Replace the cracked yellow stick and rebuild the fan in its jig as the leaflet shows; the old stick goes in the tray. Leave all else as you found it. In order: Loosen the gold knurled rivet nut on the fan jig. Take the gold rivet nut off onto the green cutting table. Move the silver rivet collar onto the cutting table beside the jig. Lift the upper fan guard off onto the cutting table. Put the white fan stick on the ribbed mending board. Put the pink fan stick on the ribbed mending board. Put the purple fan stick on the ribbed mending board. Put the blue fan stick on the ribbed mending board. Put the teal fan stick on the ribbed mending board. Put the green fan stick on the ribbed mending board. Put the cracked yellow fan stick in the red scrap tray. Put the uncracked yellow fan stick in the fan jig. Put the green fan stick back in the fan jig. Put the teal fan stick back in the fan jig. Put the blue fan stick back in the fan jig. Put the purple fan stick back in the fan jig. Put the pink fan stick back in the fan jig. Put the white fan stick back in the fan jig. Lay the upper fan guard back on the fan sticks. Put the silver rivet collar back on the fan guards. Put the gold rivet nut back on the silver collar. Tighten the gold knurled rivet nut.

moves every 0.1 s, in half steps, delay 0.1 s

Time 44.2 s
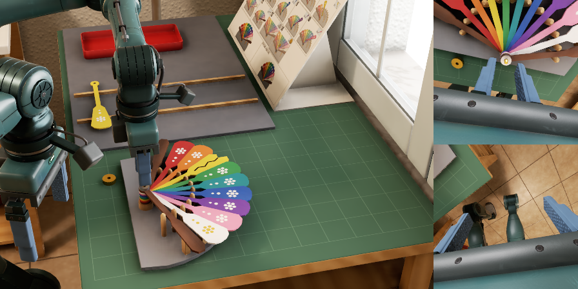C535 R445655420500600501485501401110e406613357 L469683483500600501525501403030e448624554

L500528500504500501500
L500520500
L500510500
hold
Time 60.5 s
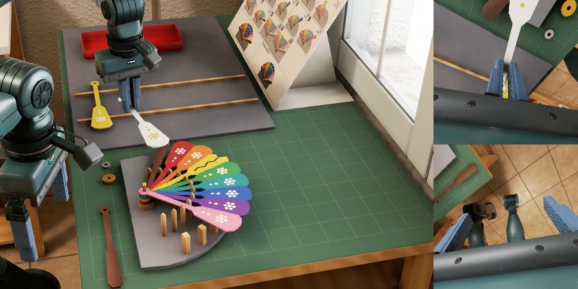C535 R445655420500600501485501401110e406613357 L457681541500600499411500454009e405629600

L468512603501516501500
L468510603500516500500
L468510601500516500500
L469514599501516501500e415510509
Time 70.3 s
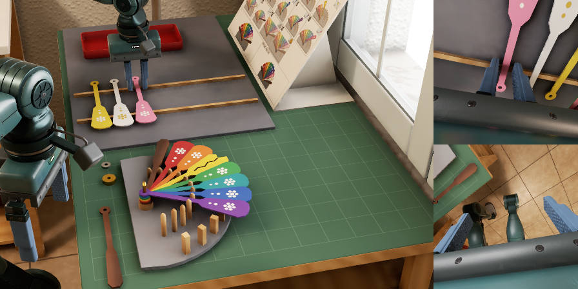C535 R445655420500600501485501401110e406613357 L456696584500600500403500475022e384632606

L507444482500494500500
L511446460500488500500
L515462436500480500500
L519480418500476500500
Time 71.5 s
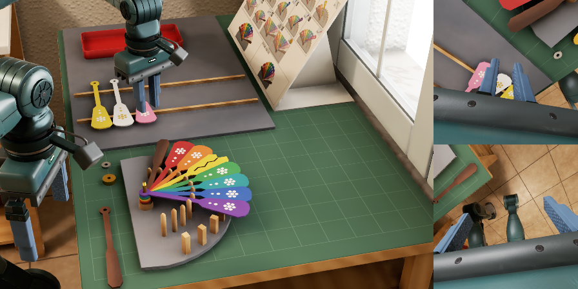C535 R445655420500600501485501401110e406613357 L468680531500600500430500429022e422627590

L522488398499468499500e572480433
L523486397499470499500
L525488398499470499500
L523488399499470499500
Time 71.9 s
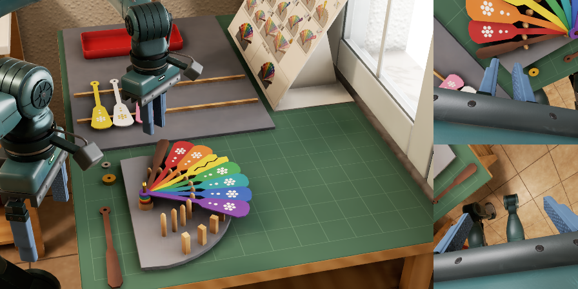C535 R445655420500600501485501401110e406613357 L473677508500600500449500414022e437624574

L523488399500470500500
L522492401500470500500e546490411
L521496411499472499500e535488419
L517510429499478499500
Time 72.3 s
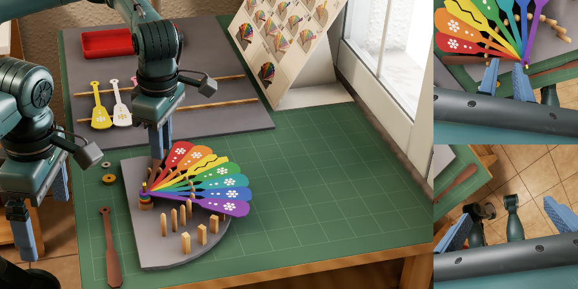C535 R445655420500600501485501401110e406612357 L478675487500600500469500405022e447621556

L512534450499486499500
L507546473499492499500
L503542489
L500528497
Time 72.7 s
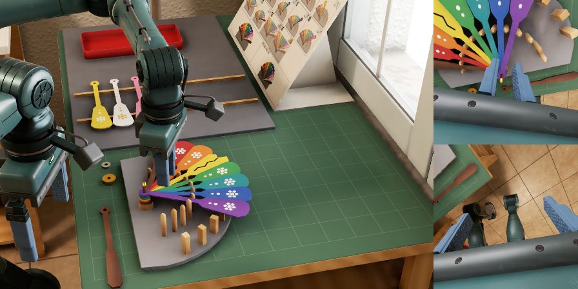C535 R445655420500600501485501401110e406613357 L480682480500600500477500403022e450624549

hold
L500502500
hold
hold
L500516500
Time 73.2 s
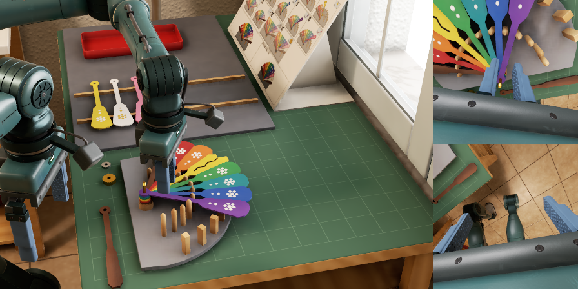C535 R445655420500600501485501401110e406613357 L480685480500600500477500403022e450626549

L500528500
L501530501
L500522500
L500514500
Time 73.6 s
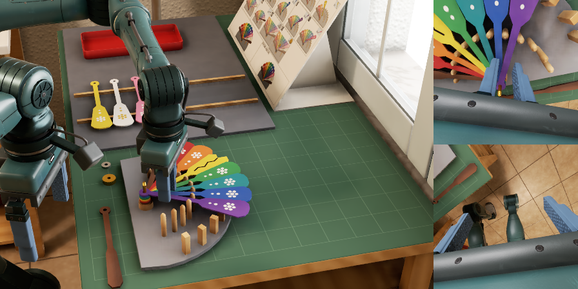C535 R445655420500600501485501401110e406613357 L480690480500600500477500403022e450629549

L500504500
L500502500500502500478
hold
L500502500500500500500
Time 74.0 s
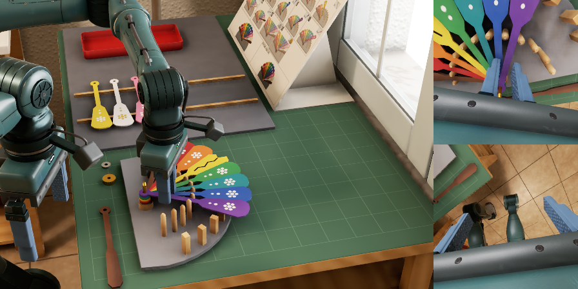C535 R445655420500600501485501401110e406612357 L480691480500600500476500403010e450629549

hold
L500500500
L500488500
L500468500
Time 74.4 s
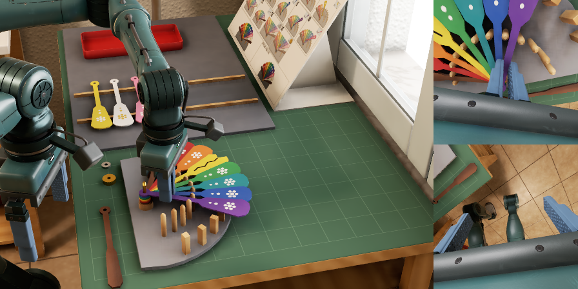C535 R445655420500600501485501401110e406613357 L480690480500600500476500403009e450629549

L500442503e497464503
L499426510500502500500
L497438528500508500500
L495462551501514501500
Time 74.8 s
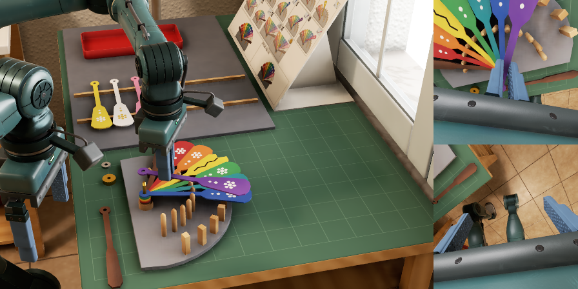C535 R445655420500600501485501401110e406613357 L479676483501600500473500404009e449622552

L492488574501522501500
L489504593500528500500
L488512603500530500500
L486514608500530503500
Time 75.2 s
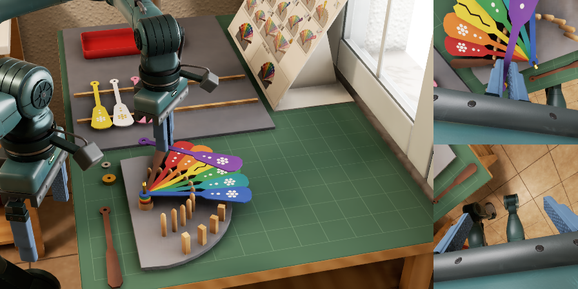C535 R445655420500600501485501401110e406613357 L478676499501600500458500409009e444622563

L488512606501530501500e445508578
L488512606501530501500e440506575
L488512606501530501500e440506564
L488512606501530501500
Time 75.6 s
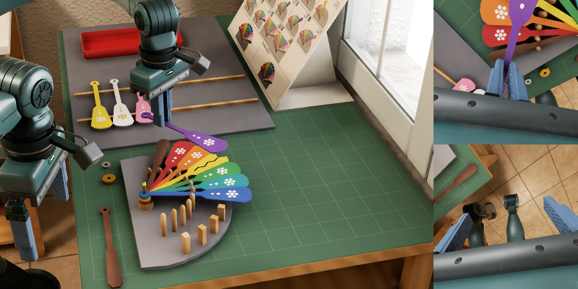C535 R445655420500600501485501401110e406612357 L475678522500600499438500421009e432625581

L488510606500530500500
L488510603500532500500
L488512606501532501500
L488512609501530501500
